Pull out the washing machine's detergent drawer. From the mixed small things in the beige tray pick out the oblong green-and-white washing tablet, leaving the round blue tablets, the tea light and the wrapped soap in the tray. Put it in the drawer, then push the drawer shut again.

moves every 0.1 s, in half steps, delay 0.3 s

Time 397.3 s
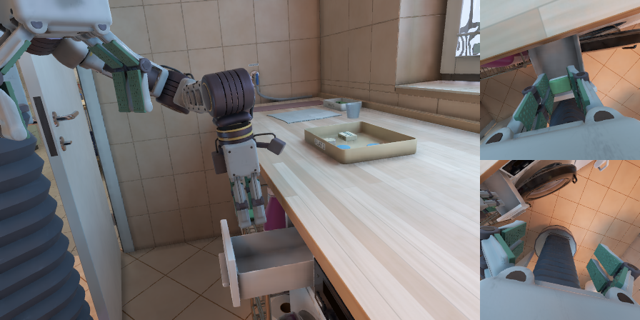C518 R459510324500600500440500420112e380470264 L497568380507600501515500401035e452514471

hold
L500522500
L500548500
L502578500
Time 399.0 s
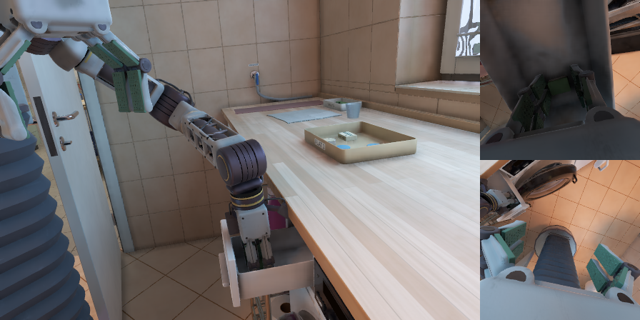C518 R459510324500600500440500420112e380470264 L499600380507600501515500401047e447524466

L490394499500500498497
L484384497500500498497
L474392496502500494483
L447422490505500482500
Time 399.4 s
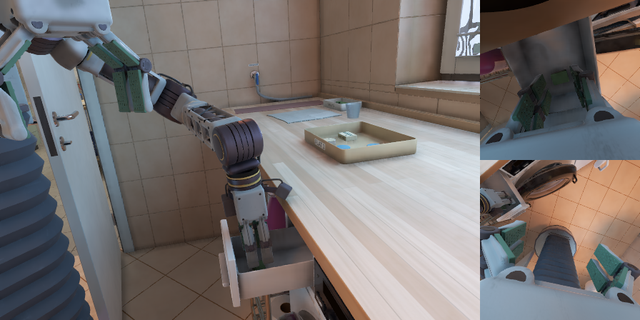C518 R459510324500600500440500420112e380470264 L499587380507600501515500401047e449520469

L417460487506500469478
L398488484507500463500
L398498484507500461479
L411514485507500463500
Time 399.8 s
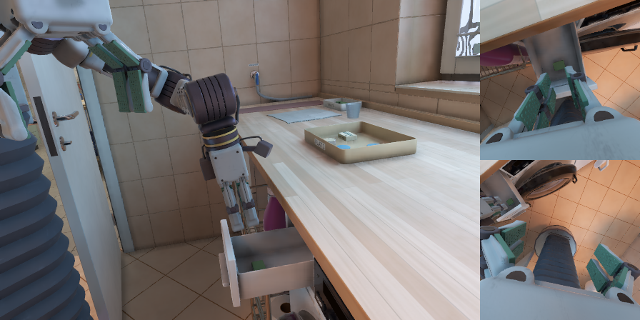C518 R459510324500600500440500420112e380470264 L493569379514599502515500401029e450515473

L425530486505500463500
L449562490505500463500
L476588496505500465500e474540478
L502598502506500469500e480532480
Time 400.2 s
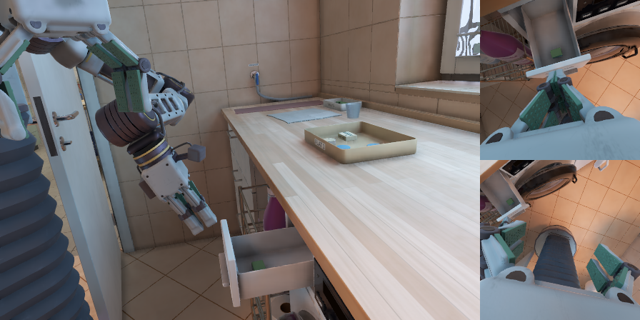C518 R459510324500600500440500420112e380470264 L471570376543590507515500401000e446519473

L520590504504500476500
L541560507503500484500
L557524511
L575502514
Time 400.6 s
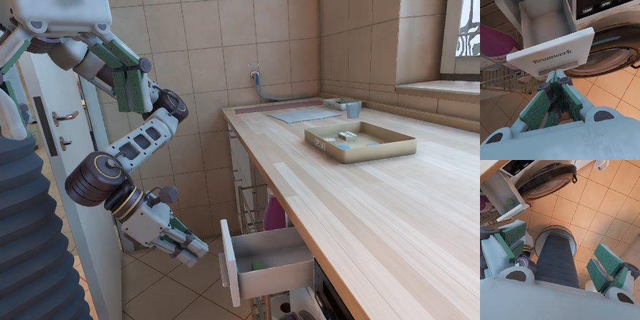C518 R459510324500600500440500420112e380470264 L468588375562577510516500401000e441527469

L587496515
L600496516
L606494517e528472502
L606494519e528474500
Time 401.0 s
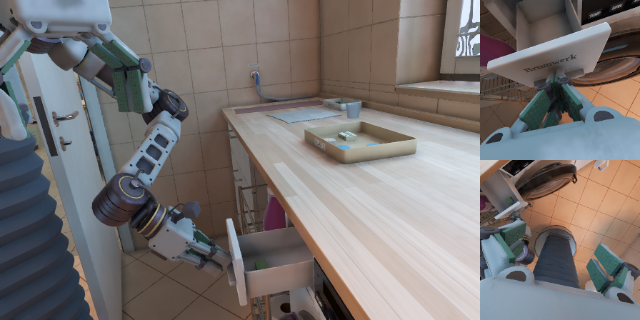C518 R459510324500600500440500420112e380470264 L479594377566574511516500401000e441527468

L600494518e524480496
L581494513
L557494509
L537494507
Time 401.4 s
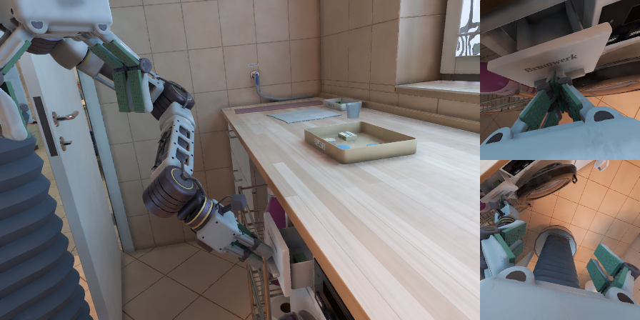C518 R459510324500600500440500420112e380470264 L502594381566575511516500401000e446522469

L529494506
L523494506
hold
hold
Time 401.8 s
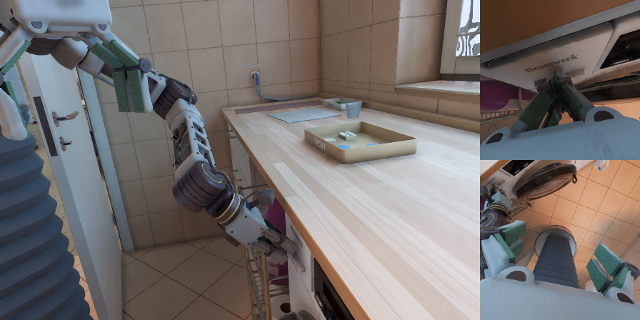C518 R459510324500600500440500420112e380470264 L513594382565575511516500401000e449520469

L498486500500500496510
R498498500 L474476496500500496523
L439464491
L409456487500500500540
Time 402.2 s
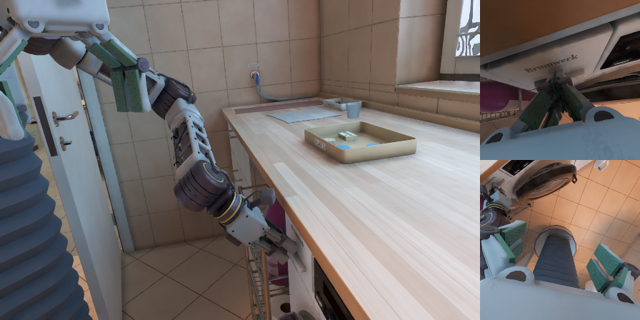C518 R459510324500600500440500420112e380470264 L513594382565575510516500401000e449520468

R492496499 L402440484500500500540
L411434485502500500540e500498502
R498498500 L431442488502498500540e504500498
L451458490500498500533
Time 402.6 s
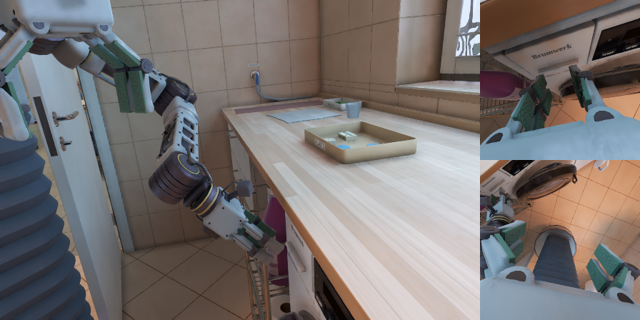C518 R460510324500600500440500420112e380470264 L503588381566574510515500401044e448519471

L474478496
R498496500 L488490499
hold
hold
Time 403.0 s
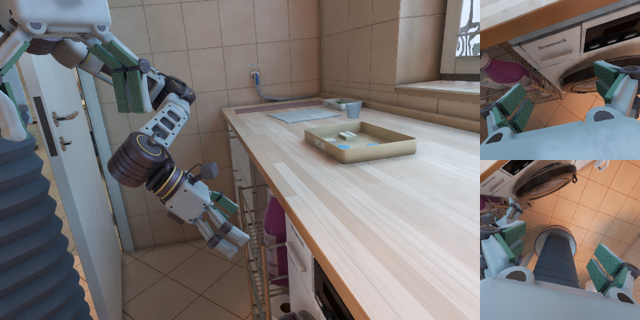C518 R459511324500600500440500420112e380470264 L488577378566574510516500401112e448519472

hold
hold
hold
L496496498
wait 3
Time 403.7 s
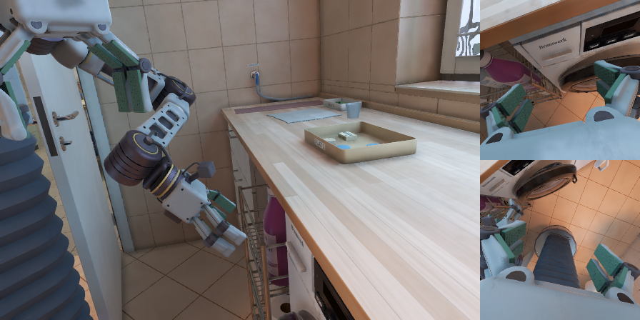C518 R459510324500600500440500420112e380470264 L488576379566574511516500401112e447519472

hold
hold
hold
hold
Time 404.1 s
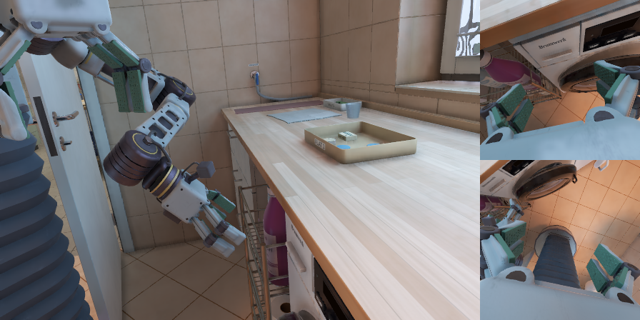C518 R459510324500600500440500420112e380470264 L487576378566574511516500401112e447519472

hold
hold
hold
hold
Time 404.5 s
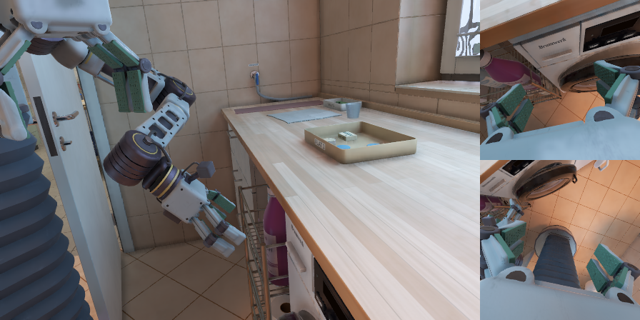C518 R459510324500600500440500420112e380470264 L487576378566574510516500401112e447519472

done
